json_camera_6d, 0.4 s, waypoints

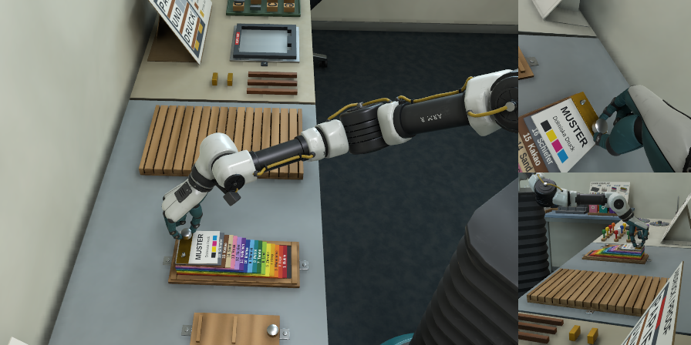R -171 137 1186, 0 67 74, -89 34 -31, 9, tips 14 30 125, 17 64 126, 7 45 70, -10 42 62, -21 41 56. Base. Camera 1853, 0 -68 -74
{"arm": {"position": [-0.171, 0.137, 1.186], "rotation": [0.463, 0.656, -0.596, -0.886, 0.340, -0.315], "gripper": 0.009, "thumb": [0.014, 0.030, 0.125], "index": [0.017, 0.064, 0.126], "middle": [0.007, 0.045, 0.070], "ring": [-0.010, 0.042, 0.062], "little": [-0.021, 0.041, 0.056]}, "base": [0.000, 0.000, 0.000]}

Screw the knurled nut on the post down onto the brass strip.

{"arm": {"position": [-0.170, 0.138, 1.185], "rotation": [0.462, 0.656, -0.596, -0.887, 0.340, -0.314], "gripper": 0.015, "thumb": [0.016, 0.026, 0.124], "index": [0.015, 0.068, 0.126], "middle": [0.006, 0.045, 0.070], "ring": [-0.010, 0.042, 0.061], "little": [-0.021, 0.041, 0.056]}, "base": [0.000, 0.000, 0.000]}
